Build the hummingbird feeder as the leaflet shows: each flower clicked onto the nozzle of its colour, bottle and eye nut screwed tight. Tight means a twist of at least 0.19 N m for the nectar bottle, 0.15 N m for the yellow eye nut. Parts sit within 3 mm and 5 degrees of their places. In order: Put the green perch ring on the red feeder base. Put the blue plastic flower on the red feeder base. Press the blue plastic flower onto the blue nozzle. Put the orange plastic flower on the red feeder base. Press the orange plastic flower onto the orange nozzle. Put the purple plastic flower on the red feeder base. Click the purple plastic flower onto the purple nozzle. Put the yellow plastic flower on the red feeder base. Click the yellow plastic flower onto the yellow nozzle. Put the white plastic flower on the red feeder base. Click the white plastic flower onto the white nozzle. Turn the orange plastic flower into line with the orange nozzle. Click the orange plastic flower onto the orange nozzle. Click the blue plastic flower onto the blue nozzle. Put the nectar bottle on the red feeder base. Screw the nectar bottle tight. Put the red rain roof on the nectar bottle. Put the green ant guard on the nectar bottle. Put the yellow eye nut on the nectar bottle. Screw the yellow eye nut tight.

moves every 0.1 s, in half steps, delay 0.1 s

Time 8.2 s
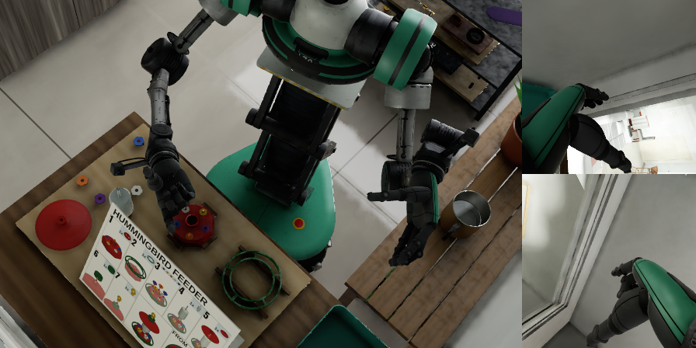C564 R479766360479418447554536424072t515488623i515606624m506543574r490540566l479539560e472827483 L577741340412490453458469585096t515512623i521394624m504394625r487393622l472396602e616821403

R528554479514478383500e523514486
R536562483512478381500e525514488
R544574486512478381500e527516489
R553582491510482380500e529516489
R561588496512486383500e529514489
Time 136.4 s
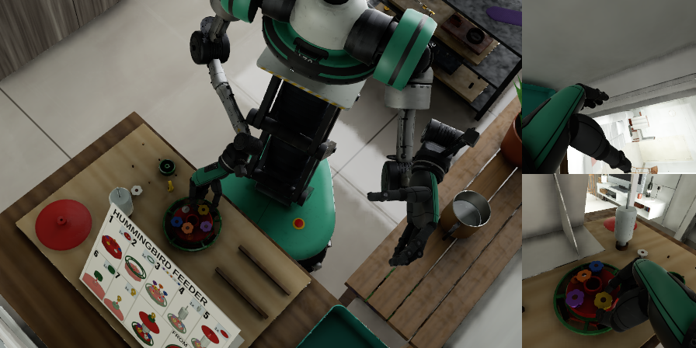C564 R498889411497582443400499504016t515522624i515565626m506543574r490540566l478539559e499853519 L577741340412490453458469585096t515512623i521394624m504394625r487393622l472396602e616821403

Rt501515497i502489496
Ri502488497m500500497r500500497l501501497
R500496498m500500497r500500497
R500492498t501513497i502487496m500500497r500500497l501500498
R500492498t501514497i502486496m500500497r500500497l500500498
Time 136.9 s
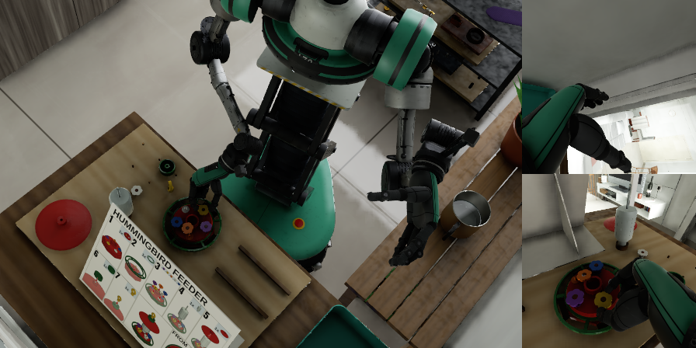C564 R498889411497582443400499504014t515525624i516565626m506544569r490540561l479540556e499854519 L577741340412490453458469585096t515512623i521394624m504394625r487393622l472396602e616821403

R500496500502500500500m500500497r500500497l500500498
R500498500m500500497l500500498
Rt501515496m500500497r500501497l500501498
Ri502485495m500500497l500501498
Rt501514497i501486496
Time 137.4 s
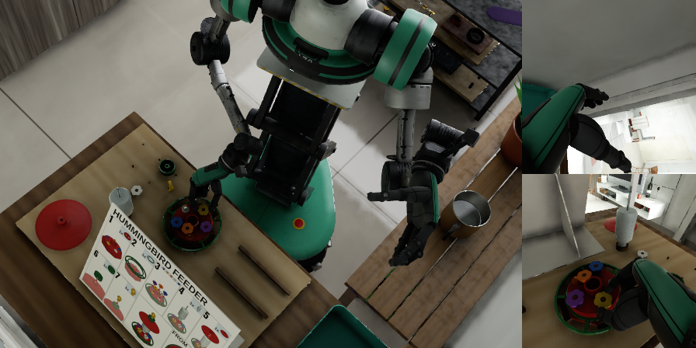C564 R498888411497583444400498504014t515525624i516565626m506544565r490541557l478541552e499854518 L577741340412490453458469585096t515512623i521394624m504394625r487393622l472396602e616821403

R500502500t501506499i501494499m500501500r500500501
R500504500t500499500i501500500m500500502r500499501l500499501
R500502502t500499500i501501500
R502496504t500498500i500501500
R501476510t500498500i500502500e489496507
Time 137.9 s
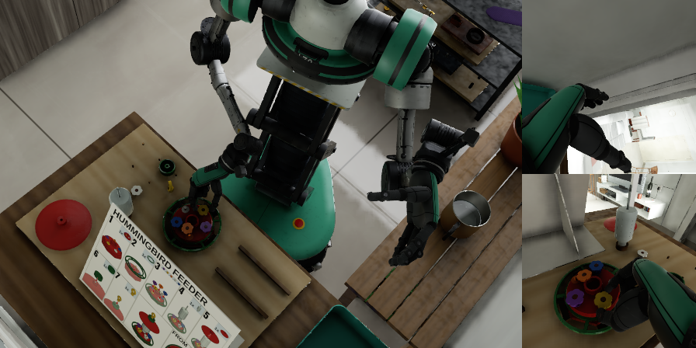C564 R498889411497583444400498504017t515523624i516567626m506544566r490540558l478540553e499854519 L577741340412490453458469585096t515512623i521394624m504394625r487393622l472396602e616821403

R500454520t500496500i500504500e487496513
R475458530496504500500t500495500i500508500m500500504r500500503l501499503e477492530
R438482538490508499500t500497500m500500506l501499504e465486551
R411500543486510501500i499504500m500500506r500499503l500500503e455478564
R401506544484510500500m500500504r500500502l500500502e455472568
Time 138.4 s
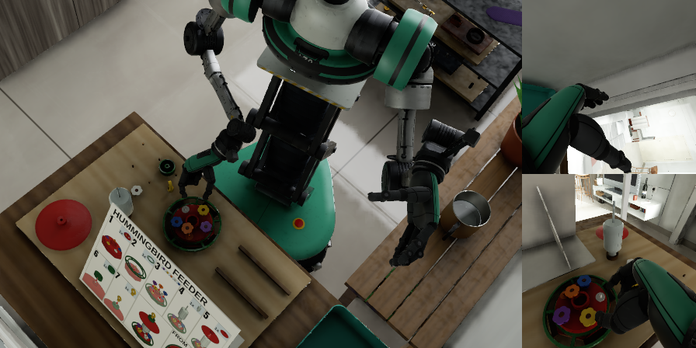C564 R488882419494579439400499508026t515519624i516575626m506543571r490540561l479539556e492850528 L577741340412490453458469585096t515512623i521394624m504394625r487393622l472396602e616821403

R397506544484510500500m500500503r500500502l500500502e455466564
R397506544484510500500r500500502e460462560
R399506544484510502500r500500502l500500502e464462555
R401506544486510503500r500500502e467462549
R418520536488510503500e481474534
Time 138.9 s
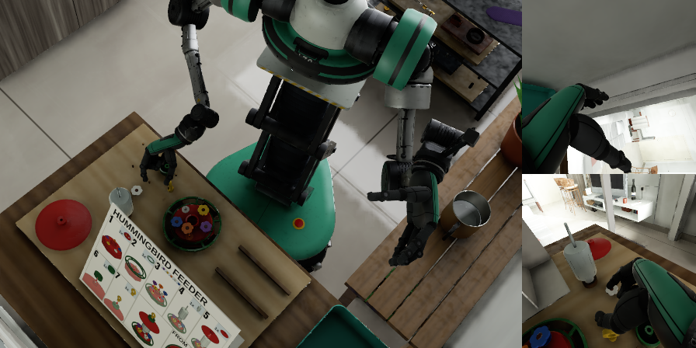C564 R461883430488569429401500517026t515518624i515575626m506543574r490540564l478539559e481841544 L577741340412490453458469585096t515512623i521394624m504394625r487393622l472396602e616821403

R445538525492508501500r500501502e496490518
R473536513
hold
R500502500
hold
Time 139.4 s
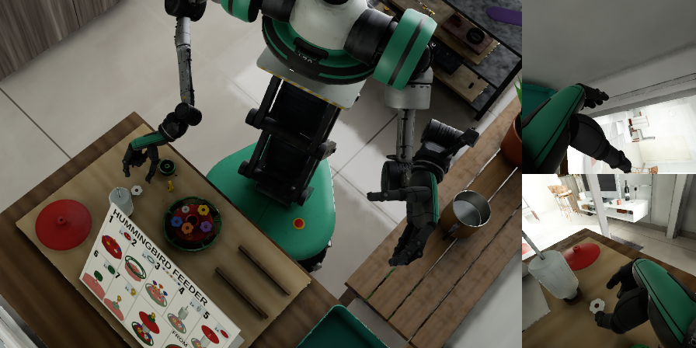C564 R453889433485567427402500520026t515518624i515575626m506543574r491541566l478539559e481839546 L577741340412490453458469585096t515512623i521394624m504394625r487393622l472396602e616821403

hold
R497514490
R494534477
R495542471
R497538474
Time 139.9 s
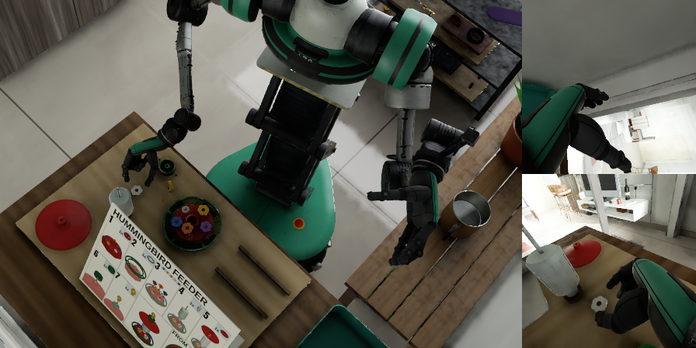C564 R452895430485567427402500520026t515518624i515575626m506543574r491541566l478539559e483843542 L577741340412490453458469585096t515512623i521394624m504394625r487393622l472396602e616821403

R498524484
R501510494
hold
hold
Rt500501500i500497499
Rt500505500i500493499
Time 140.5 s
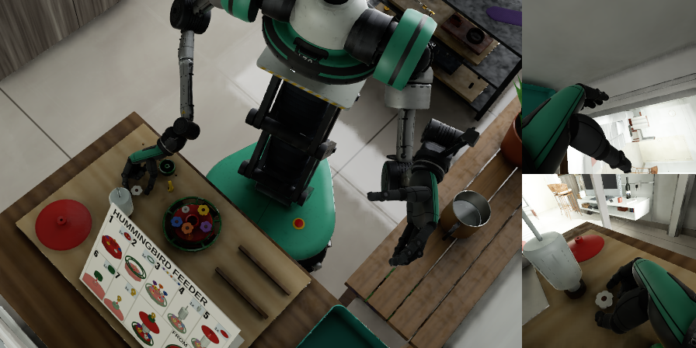C564 R452898427485567427402500520025t515519624i515574626m506543574r491541566l478539559e484844539 L577741340412490453458469585096t515512623i521394624m504394625r487393622l472396602e616821403

Ri500494500
Rt500505500i500496500
Rt500504500i500496500
Rt500504500i500495500
Rt500505500i500495500
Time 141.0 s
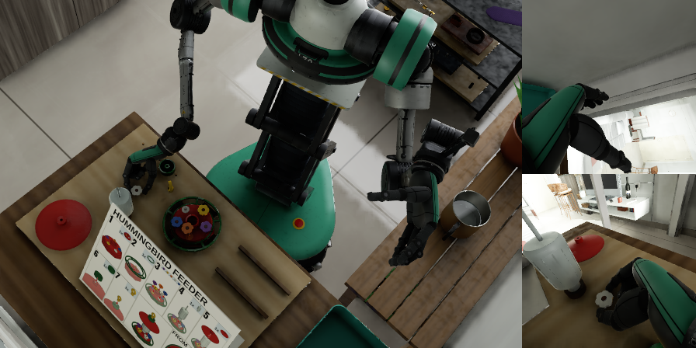C564 R452898427485567427402500520016t515524625i515568625m506543574r491541566l478539559e484844539 L577741340412490453458469585096t515512623i521394624m504394625r487393622l472396602e616821403

Rt501505499i501495499r500500499
Rt501511497i502489497m500500497r500500497l501500498
Rt501517495i502483495
Ri502484495m500500497r499500497l501501497
R500482498t501518495i502482494m500500497r499500497
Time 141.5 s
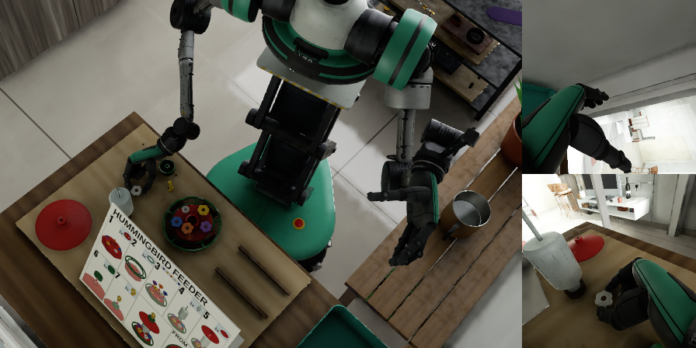C564 R452898427485567427402500520013t515526624i515566625m506544571r490540563l479539557e484844539 L577741340412490453458469585096t515512623i521394624m504394625r487393622l472396602e616821403

R504458496498498500500m500500497r500500497l500500498e485488509
R515434493498494502500m500500497r500500497l500500498e479482510
R529420487500490502500e479484508
R544420480500486500500t502518495i503483495m500500497r500501497l500501498e484490502
R557428473500482500500e488494495
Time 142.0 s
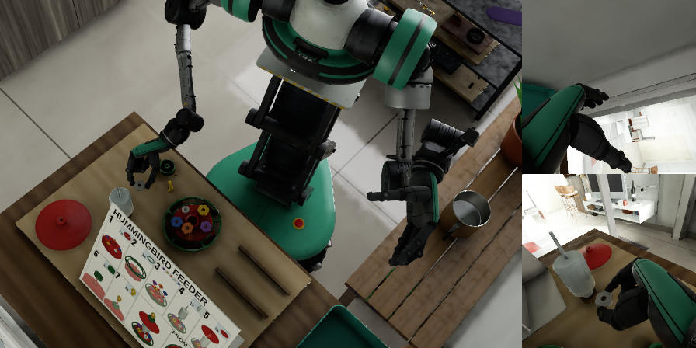C564 R458882425489566426401500514013t515526624i515566625m507544567r490541559l479540554e480841541 L577741340412490453458469585096t515512623i521394624m504394625r487393622l472396602e616821403

R569450469500478500500m500500497r500501497l500501498e497502488
R580474464500476500500e504508482
R584506462500474500500e512516479
R580526464498476500500m500501498r500501499l500501499e518518480
R567540472500480500500
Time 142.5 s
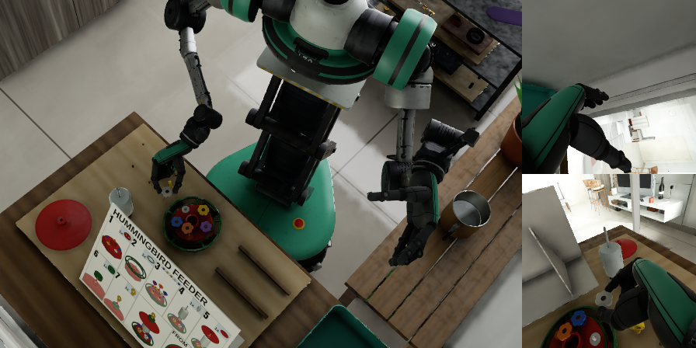C564 R479878416505566425400500493014t515526624i515566625m507544564r490542556l478541552e482844536 L577741340412490453458469585096t515512623i521394624m504394625r487393622l472396602e616821403

R550540479500484500500
R529528489500490500500
R510512497
hold
hold
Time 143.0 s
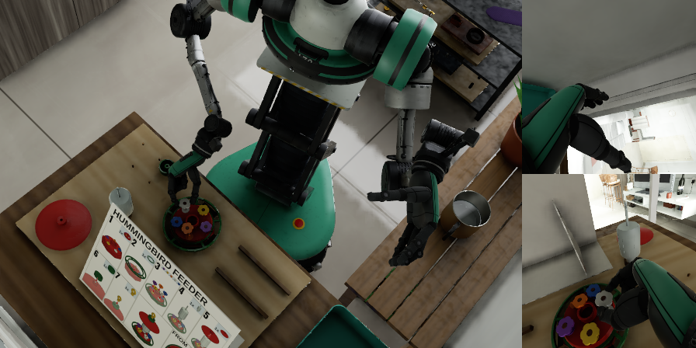C564 R486884413510566426401499486014t515526624i515566625m507545562r490542556l478542551e485846534 L577741340412490453458469585096t515512623i521394624m504394625r487393622l472396602e616821403

R500514500500500498500
R502528500500500496500
R502530500
R500522500
R500512500
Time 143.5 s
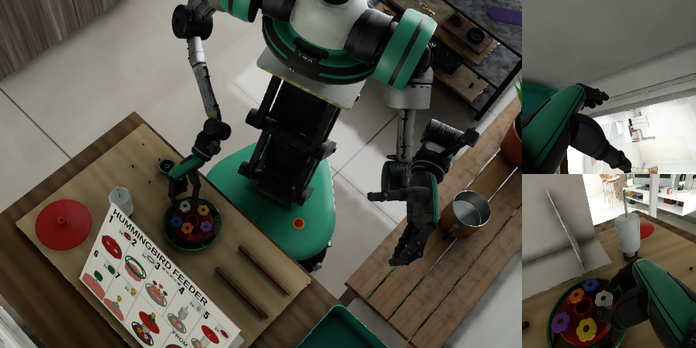C564 R486889413511566426401501486014t515526624i515566625m507545562r490542556l478542551e486847534 L577741340412490453458469585096t515512623i521394624m504394625r487393622l472396602e616821403

hold
hold
hold
Rt501509498i501491498
Rt501500500i500499500
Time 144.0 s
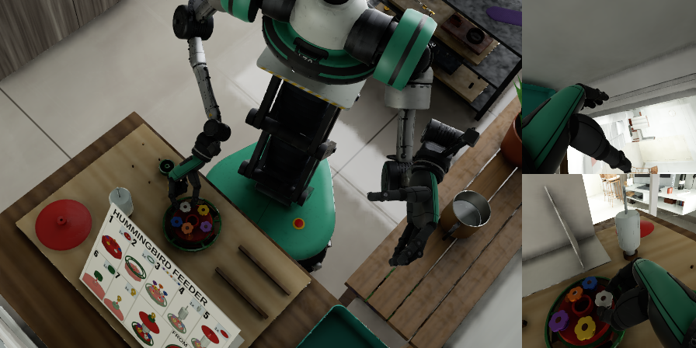C564 R486890413511566426401501486014t515526624i515566625m507545562r490542556l478542551e487847534 L577741340412490453458469585096t515512623i521394624m504394625r487393622l472396602e616821403

Rt500499500i500501500
Rt500499500i500501500
Rt499498500i500502500
Ri500502500
Rt500497500i500503500
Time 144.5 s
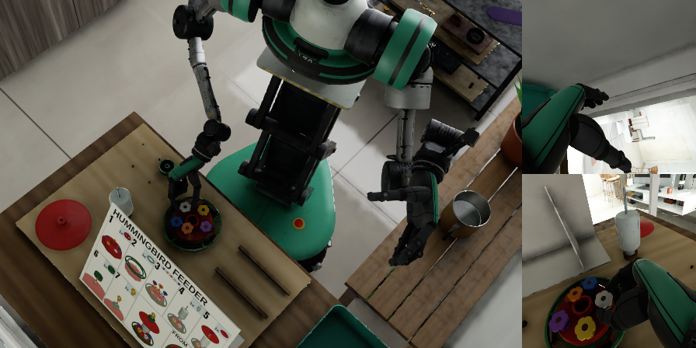C564 R486890413511566426401501486019t515523624i515569626m507545562r490542556l478542551e487847534 L577741340412490453458469585096t515512623i521394624m504394625r487393622l472396602e616821403

Ri500503500m500499503r500499502l500499501
Rm500499507r500497503l501498505
Rm500498507r500499506l500499503
R500498500m500500506r500499504l501499505
R500496500m500500505r500500503l501499504
R500490500500498498500r500500502
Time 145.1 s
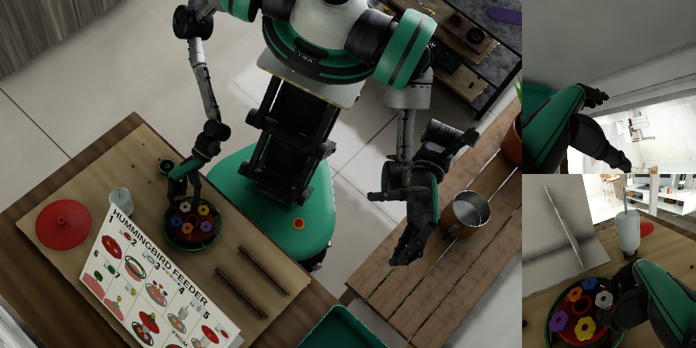C564 R486889413511566426401501486022t515521624i515572626m507543571r490540562l478540556e487847534 L577741340412490453458469585096t515512623i521394624m504394625r487393622l472396602e616821403

R504482500500494496500r500500502l500500502
R514480503501492494500m500501501r500500502l500500501e481488504
R528484505501490492500r500500502
R530496505501492492500r500500502
R518508502
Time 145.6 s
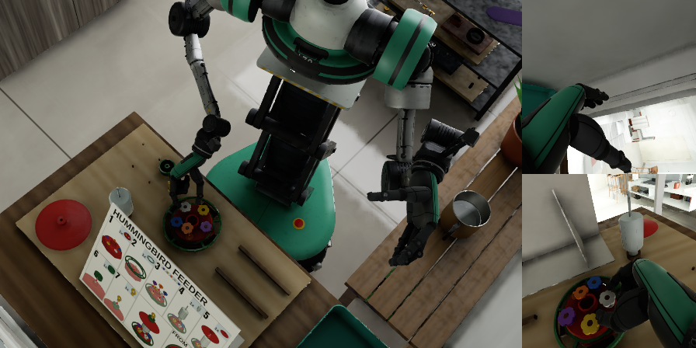C564 R490886413519566427402506480022t515521624i515572626m507544574r490540565l479539559e484845535 L577741340412490453458469585096t515512623i521394624m504394625r487393622l472396602e616821403

R506516499500498498500
R503522494
R503524494
R504522496
R502512500i497502500
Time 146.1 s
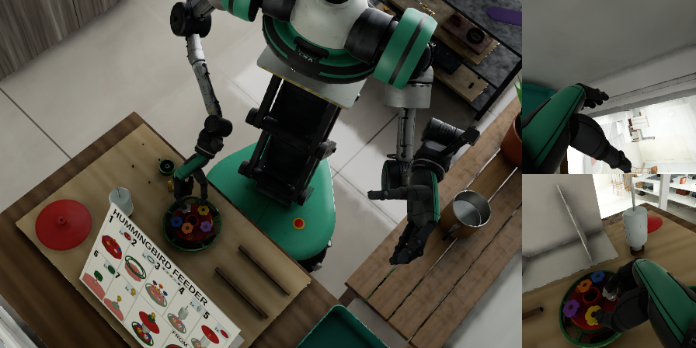C564 R491887413520565427402506479021t515521624i517571625m507544574r490540566l479539559e485846535 L577741341412490453458469586096t515512623i521394624m504394625r487393622l472396602e616821403

R501494506i497503500
R489488505502504500500
R472496501501510506500i497502500
R468508497499512510500i499500500e505506488
R480520496499512510500i501499500e511510487
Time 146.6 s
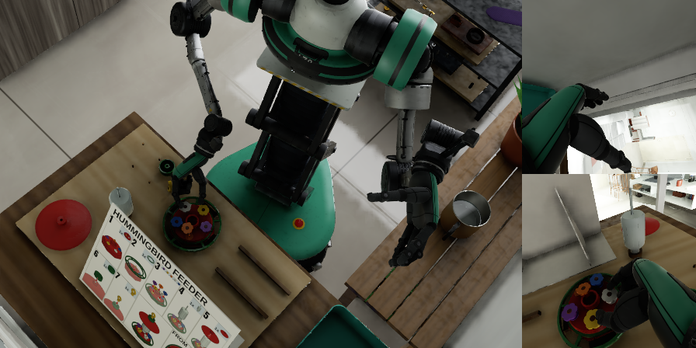C564 R489886413517566427402504482023t515521624i514573625m507544574r490540566l479539559e485846535 L577741340412490453458469585096t515512623i521394624m504394625r487393622l472396602e616821403

R494522497499508508500
hold
hold
hold
Rt500503500i500498500
Rt500505500i500496500
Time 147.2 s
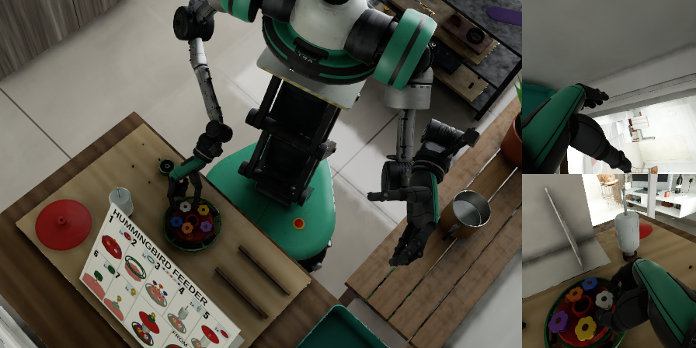C564 R486890413509566426401499487022t515521624i515572625m507544574r490540566l479539559e487847533 L577741340412490453458469585096t515512623i521394624m504394625r487393622l472396602e616821403

Rt500505500i500496500
Rt500505500i500495500
Rt500499500i500495500
Rt500501500i500499500
Rt501508498i501494498m499500499r500500499
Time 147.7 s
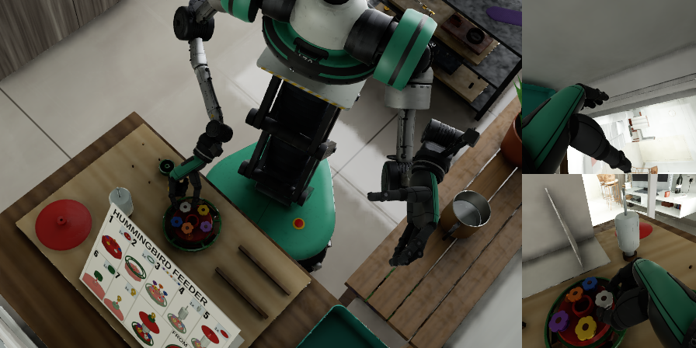C564 R486890413509566426401499487017t515524625i515567626m507544574r490540566l479539559e487847533 L577741340412490453458469585096t515512623i521394624m504394625r487393622l472396602e616821403

Rt502516496i502488497m500500497r500500497l500500497
Rt501519495i502484496
R498496500t501517495m500500497r500500497l501500497
R498492500t501518495i502484495m500500497r500500497l501501498
R498492500500502500500m500500497l501501498
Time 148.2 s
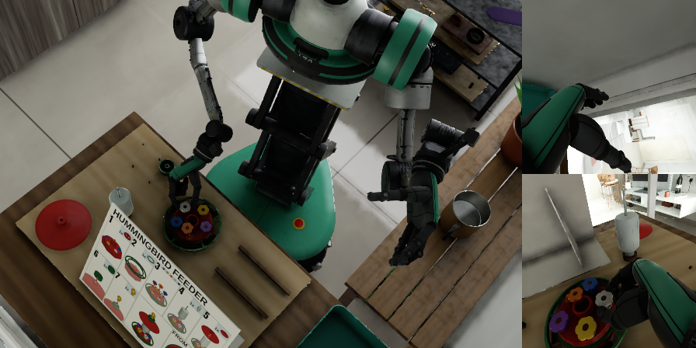C564 R486889413509566426401499487014t515527624i515567625m506544570r491540562l479540555e487847534 L577741340412490453458469585096t515512623i521394624m504394625r487393622l472396602e616821403

Rm500500497r500500497l500500498
Rm500500497l500500498
Rt502518495m500500497r500501497l500500498
R500498500
R500488500m500500497l500501498
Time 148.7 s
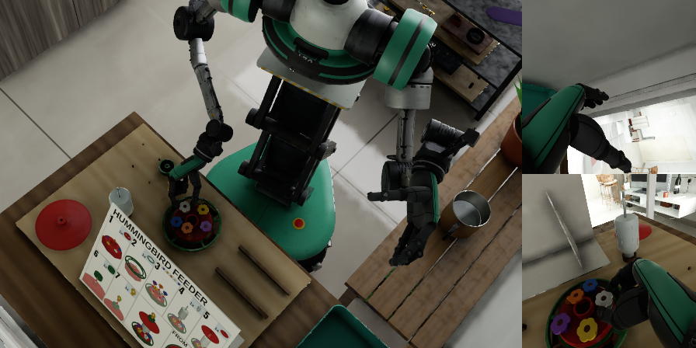C564 R486888413508566426401499488014t515527624i515566625m507544565r491541558l479540552e487847533 L577741340412490453458469585096t515512623i521394624m504394625r487393622l472396602e616821403

R500480500m500501498r499501499
R500486500
R500494500
Rm500500499r500501499l500501500
hold
hold
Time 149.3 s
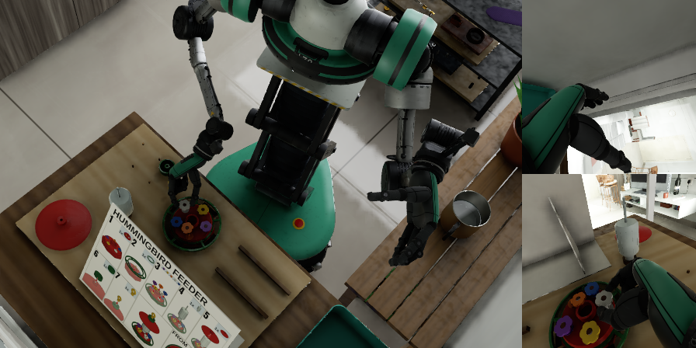C564 R486886413508566426401499488014t515527624i515566625m507545563r490542556l478542551e487847534 L577741340412490453458469585096t515512623i521394624m504394625r487393622l472396602e616821403

R502508502498500500500
R502516502
R502520502
R500516500
R500510500
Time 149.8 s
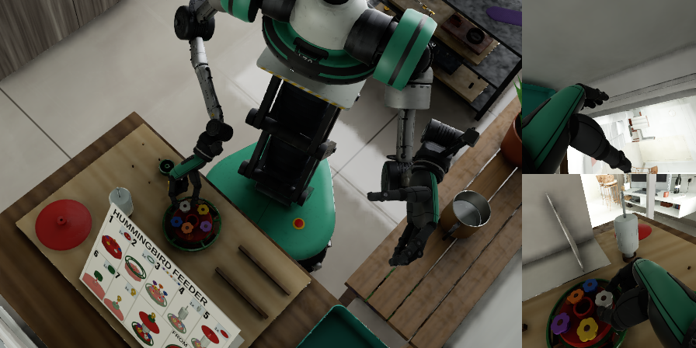C564 R486889413508566425401499488014t515527624i515566625m507545562r490542556l478542551e488848534 L577741340412490453458469585096t515512623i521394624m504394625r487393622l472396602e616821403

hold
hold
Rt502513497i502488497r500501500
Rt500505499i500496499
Rt500499500i500501500r500499500
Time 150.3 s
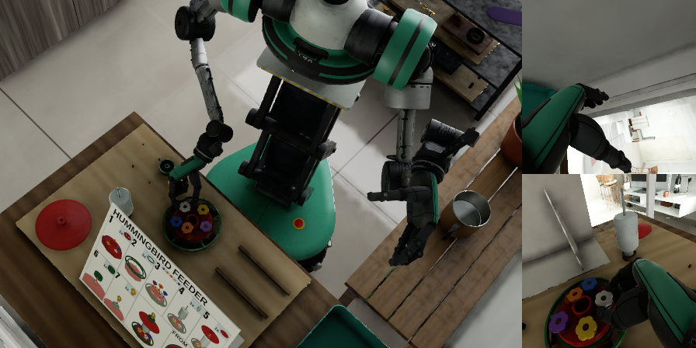C564 R486890413508566425401499488015t515526624i515567625m507545562r490543556l478542551e488848534 L577741340412490453458469585096t515512623i521394624m504394625r487393622l472396602e616821403

Rt500499500i500501500r500499500
Rt500498500i500501500
Rt500498500i500502500
Rt500497500i500503500
Rm500500501r500500501l500500501
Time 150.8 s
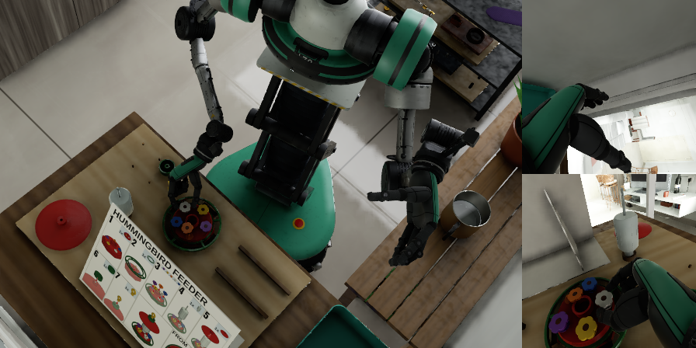C564 R486890413508566425401499488019t515523624i515570625m507545562r490542556l478542551e488848534 L577741340412490453458469585096t515512623i521394624m504394625r487393622l472396602e616821403

Rm500499506r500500503l500498503
Ri500501500m500500507r500499503l501497504
R500498500m500500506r500499507l500499504
R500496500m500500506l500500503
R500492500l500500503
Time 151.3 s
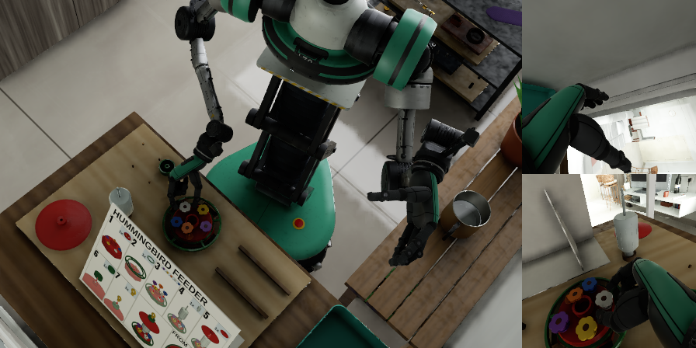C564 R486889413508566425401499488022t515522624i515572625m507544571r490541564l478540556e488848534 L577741340412490453458469585096t515512623i521394624m504394625r487393622l472396602e616821403

R502486500500496496500m499499503r500500502
R508482503501492492500l500500502
R520482504501488490500m500500501
R530488505503486490500r500500501e481488506
R524502502503492492500l501499501e490492501
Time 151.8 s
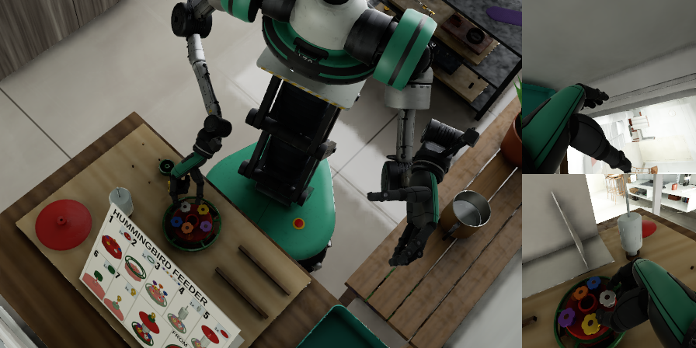C564 R490886414518566427402505481021t515522624i515572626m506544574r490541566l478540559e485846536 L577741340412490453458469585096t515512623i521394624m504394625r487393622l472396602e616821403

R510514499e500500498
R503520494
R503526494
R504524496
R504520500i498502500
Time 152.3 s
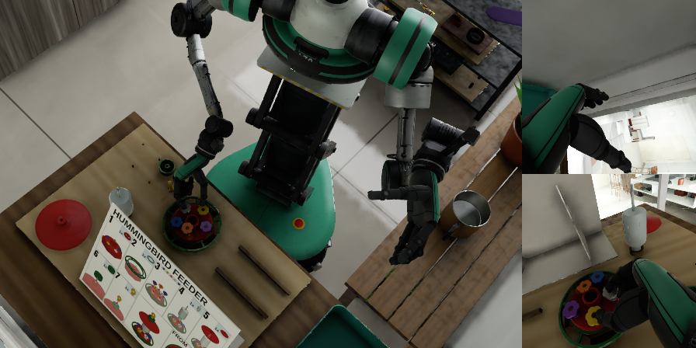C564 R491887413519565426402505480020t515522624i517570625m506544574r490540566l479539560e485846535 L577741341412490453458469586096t515512623i521394624m504394625r487393622l472396602e616821403

R502504504i497503501
R497488508
R481490504502506502500i497503501
R468500497499510510500i498502500
R472516495499512512500i500499499
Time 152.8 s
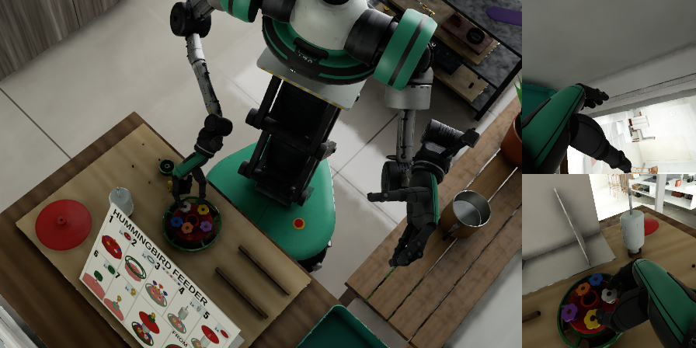C564 R488886413515566426401503483022t515522624i514574626m507544574r490540566l479539560e485846535 L577741340412490453458469585096t515512623i521394624m504394625r487393622l472396602e616821403

R486524497499510510500
R498518500i501499500
hold
R500500500500502500500
hold
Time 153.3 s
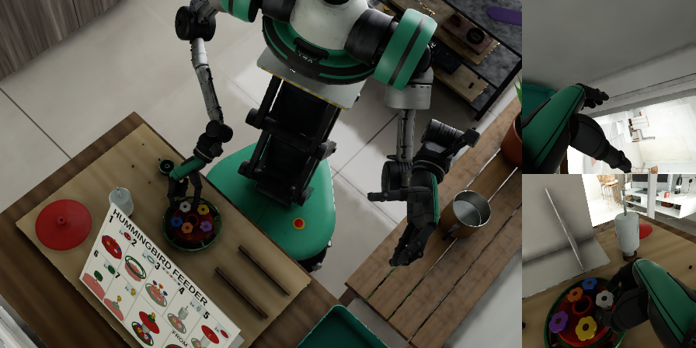C564 R486890413508566426401499488022t515521624i515573626m507544574r490540566l479539560e488848534 L577741340412490453458469585096t515512623i521394624m504394625r487393622l472396602e616821403

hold
Rt500503500i500496500
Rt500505500i500494500
Rt500505500i500494500
Rt500501500i500494500
Rt500502499i500496499
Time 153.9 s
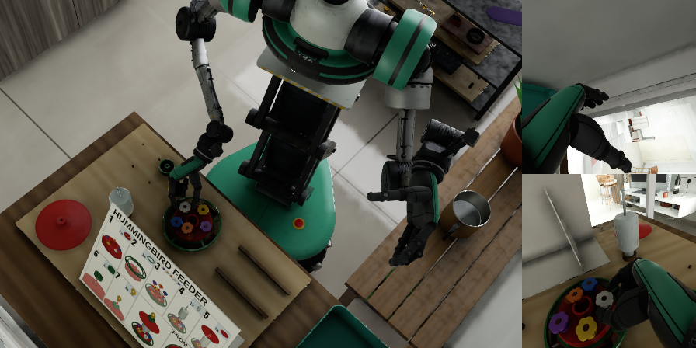C564 R486890413508566426401499488016t515524625i515568626m507544574r490540566l479539560e488848534 L577741340412490453458469585096t515512623i521394624m504394625r487393622l472396602e616821403

Rt500509498i501490497m500500498r500500498l500500499
Rt501517496i502486496m500500497r500500497l500500497
Rt501519495i502484495m500500497l501500497
Rt502519495m500500497r500500497
R500494500i503483495m500500497r500500497l501501497e492496499
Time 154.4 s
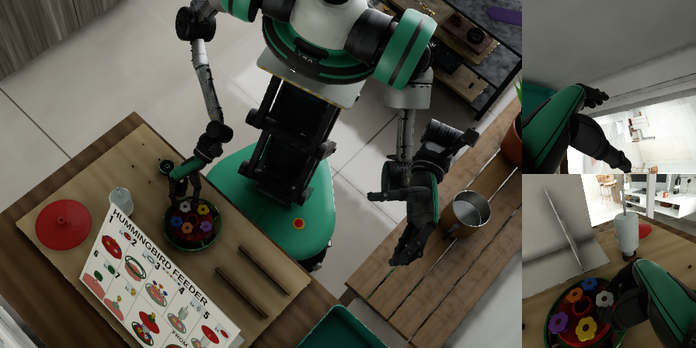C564 R486890413508566426401499488014t515526624i515566625m507544571r490540563l479539557e488848534 L577741340412490453458469585096t515512623i521394624m504394625r487393622l472396602e616821403

R498490502m500500497
Rm500500497r500500497l500500498
Rm500500497r499500497l500500498
hold
Rm500500497r500501498l500501498
